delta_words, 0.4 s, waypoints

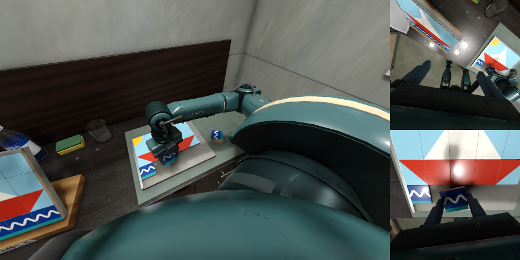R -100 436 277, 0 100 1, 76 -1 64, 54. L -391 125 142, 0 100 -1, 71 0 71, 110. Base. Head -45 46. Camera 500, 0 72 69, 100 0 0

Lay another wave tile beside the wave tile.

R left 18 down 9 near 12 cw 12 close 9 L right 0 B500500500
